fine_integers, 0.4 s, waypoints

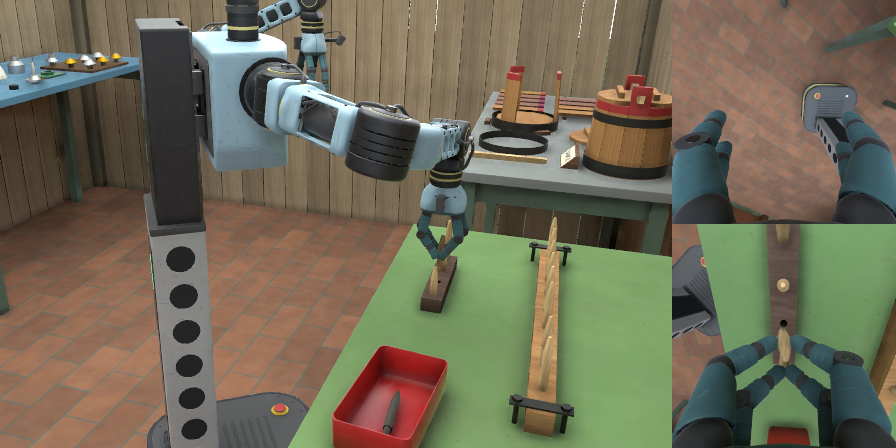R 367 -291 108, 0 0 -100, 81 -58 0, 9, tips 18 -12 130, 19 13 131, -19 8 131, -19 -6 131. L 308 397 305, 0 0 -100, 0 -100 0, 112, tips 19 66 131, 19 -66 131, -19 -66 131, -19 66 131. Base. Camera -198 -1351 642, 29 88 -38, 95 -31 1
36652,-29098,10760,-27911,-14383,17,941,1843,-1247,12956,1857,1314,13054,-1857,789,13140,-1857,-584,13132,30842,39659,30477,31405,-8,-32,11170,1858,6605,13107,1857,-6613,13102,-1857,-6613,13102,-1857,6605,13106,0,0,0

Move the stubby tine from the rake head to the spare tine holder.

36630,-29072,9659,-27900,-14391,-49,0,1843,-807,12785,1857,465,12704,-1857,590,13076,-1857,-437,13009,30837,39694,30467,31405,-6,-22,11170,1858,6605,13107,1857,-6613,13102,-1857,-6613,13102,-1857,6605,13106,-1,-3,0
